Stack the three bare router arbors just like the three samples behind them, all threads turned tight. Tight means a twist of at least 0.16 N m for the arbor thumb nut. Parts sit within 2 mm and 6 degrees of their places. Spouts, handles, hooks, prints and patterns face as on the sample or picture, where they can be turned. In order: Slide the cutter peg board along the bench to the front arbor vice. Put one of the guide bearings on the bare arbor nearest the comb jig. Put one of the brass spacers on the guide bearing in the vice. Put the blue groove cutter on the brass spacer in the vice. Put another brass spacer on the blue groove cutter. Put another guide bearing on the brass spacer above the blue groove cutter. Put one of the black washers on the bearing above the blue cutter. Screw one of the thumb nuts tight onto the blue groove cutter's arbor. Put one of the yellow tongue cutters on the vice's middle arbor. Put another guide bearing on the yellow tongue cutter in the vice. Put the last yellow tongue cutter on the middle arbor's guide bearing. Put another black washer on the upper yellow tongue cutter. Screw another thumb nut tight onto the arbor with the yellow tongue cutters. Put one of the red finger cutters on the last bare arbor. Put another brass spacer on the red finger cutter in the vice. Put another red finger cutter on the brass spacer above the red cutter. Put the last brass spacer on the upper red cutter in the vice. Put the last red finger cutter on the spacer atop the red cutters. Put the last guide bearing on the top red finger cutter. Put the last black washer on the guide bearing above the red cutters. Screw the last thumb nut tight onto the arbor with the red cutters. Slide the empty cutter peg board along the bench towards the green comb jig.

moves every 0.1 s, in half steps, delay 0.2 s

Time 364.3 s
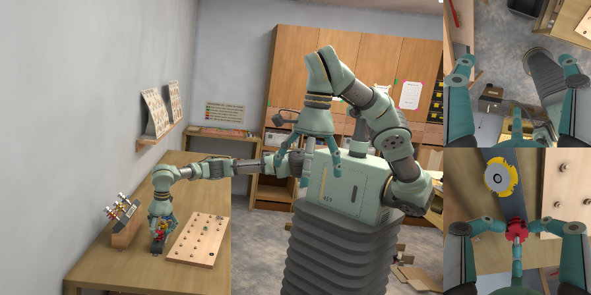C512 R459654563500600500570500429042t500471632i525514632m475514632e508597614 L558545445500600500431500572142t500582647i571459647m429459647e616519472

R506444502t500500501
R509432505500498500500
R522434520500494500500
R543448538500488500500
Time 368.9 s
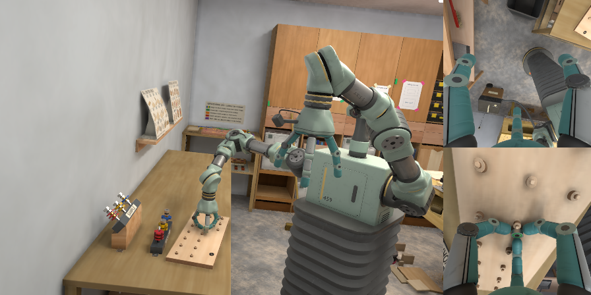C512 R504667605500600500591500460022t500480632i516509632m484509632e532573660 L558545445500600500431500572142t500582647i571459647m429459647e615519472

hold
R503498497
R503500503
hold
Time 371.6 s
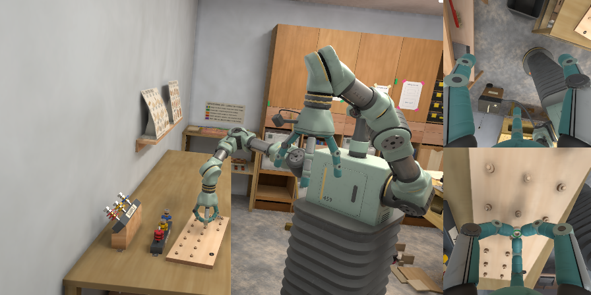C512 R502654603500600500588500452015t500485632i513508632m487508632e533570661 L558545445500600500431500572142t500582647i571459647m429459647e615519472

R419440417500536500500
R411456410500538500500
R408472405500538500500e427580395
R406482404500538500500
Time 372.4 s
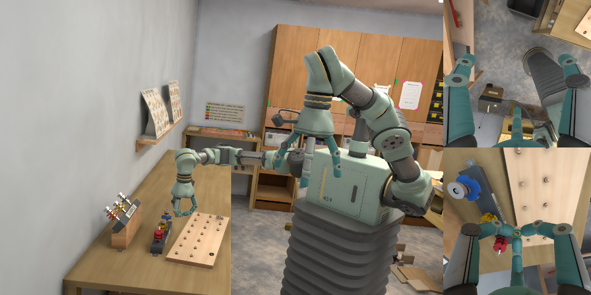C512 R474641577501600500563500422015t500485632i513508632m487507632e514589635 L558545445500600500431500572142t500582647i571459647m429459647e615519472

R426506427500528503500
R449512446500520503500
R471510469t500509494i490492492
hold
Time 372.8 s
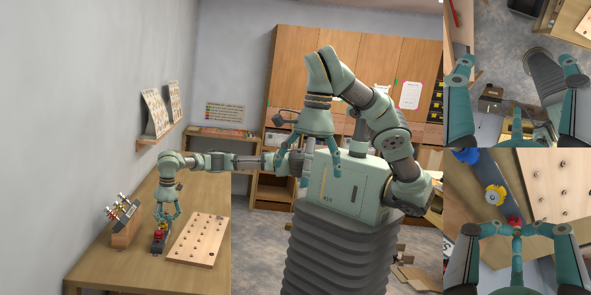C512 R461642565501600500550500413015t500485632i513508632m487507632e508592617 L558545445500600500431500572142t500582647i571459647m429459647e615519472

hold
hold
hold
R503498500500502500500
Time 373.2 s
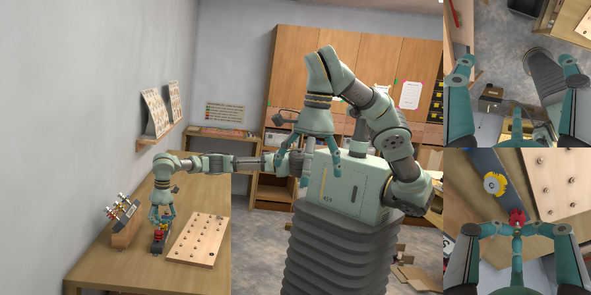C512 R459643563500600500548500412015t500485632i513508632m487508632e507592614 L558545445500600500431500572142t500582647i571459647m429459647e616519472

hold
hold
hold
R506500500
R506504500
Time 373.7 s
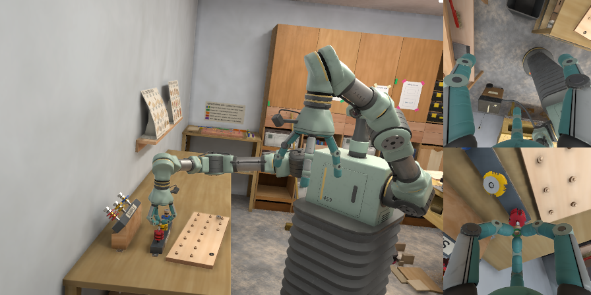C512 R459644563500600500547500412015t500485632i513508632m487508632e507593614 L558545445500600500431500572142t500582647i571459647m429459647e615519472

R506508500
R504510501
R503512500i490491492
R503512500
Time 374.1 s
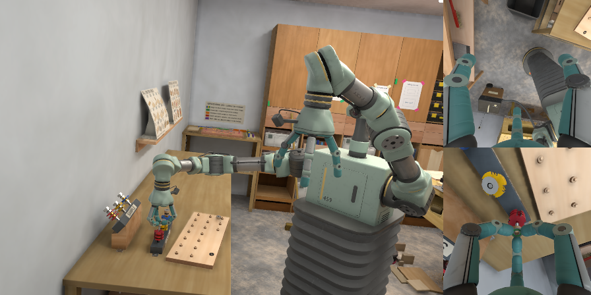C512 R459645563500600500547500412015t500485632i513508632m487508632e508593614 L558545445500600500431500572142t500582647i571459647m429459647e615519472

R503512500
R504512501
R504510501
R504510501
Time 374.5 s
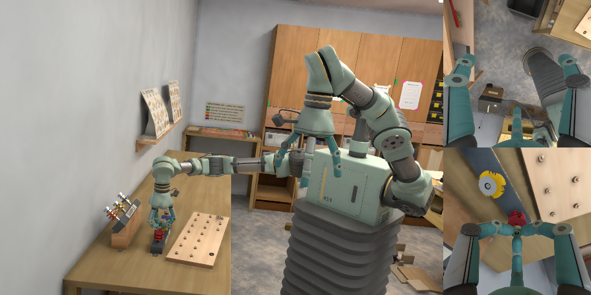C512 R459647563500600500547500412015t500485632i513508632m487508632e508595614 L558545445500600500431500572142t500582647i571459647m429459647e615519472

R503510500
R503512500
R503512500
R503512500
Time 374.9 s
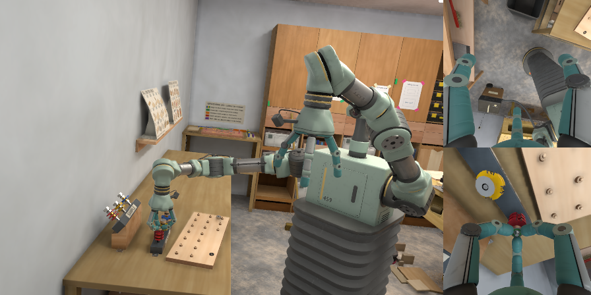C512 R459649563500600500547500412015t500485632i513508632m487508632e508596614 L558545445500600500431500572142t500582647i571459647m429459647e615519472

hold
hold
hold
Rt500507495i493493494m508496495
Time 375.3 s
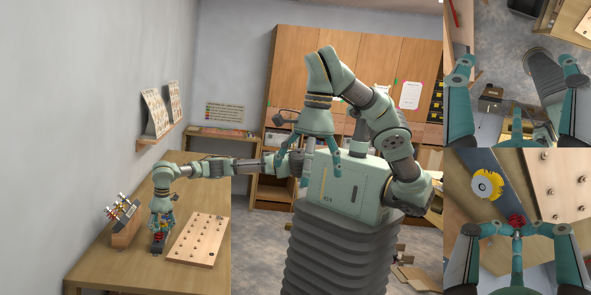C512 R459651563500600500547500412015t500484632i513508632m487508632e508597614 L558545445500600500431500572142t500582647i571459647m429459647e615519472

Rt500502498i497497498m503498498
Rt500499500i501500500m499500500
Rt500498500i502501500m498501500
Rt500496500i503502500m496502500
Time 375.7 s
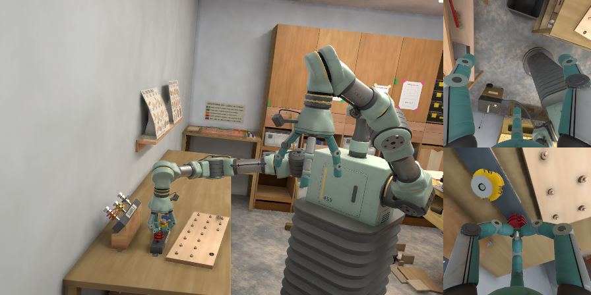C512 R459651563500600500547500412015t500484632i513508632m487508631e508597614 L558545445500600500431500572142t500582647i571459647m429459647e615519472

R504498501t500495500i504503500m495503500
Rt500496500i504503500
Ri503502501m497502501
Ri502501501
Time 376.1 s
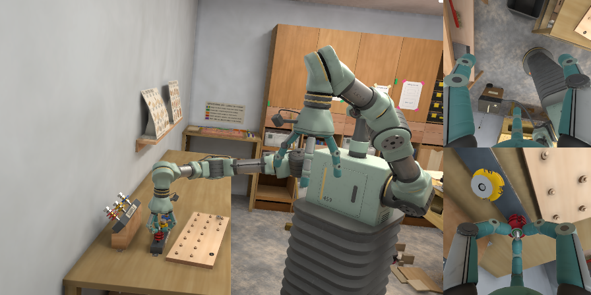C512 R459652563500600500547500412024t500479632i517510632m483510631e508597614 L558545445500600500431500572142t500582647i571459647m429459647e615519472

Rt500499501
R503492500
R503476500i501500500
R506458500
R517446499
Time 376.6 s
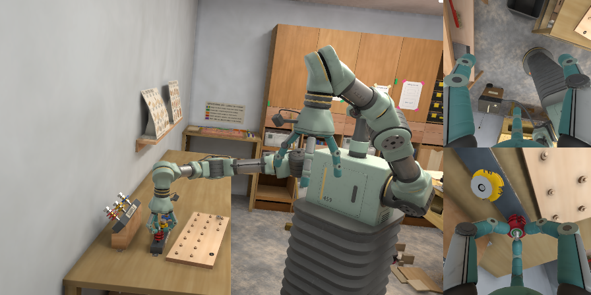C512 R459651563500600500547500412028t500478633i519511633m481511632e508596614 L558545445500600500431500572142t500582647i571459647m429459647e615519472

R532446497
R566456492
R598472486
R624484484
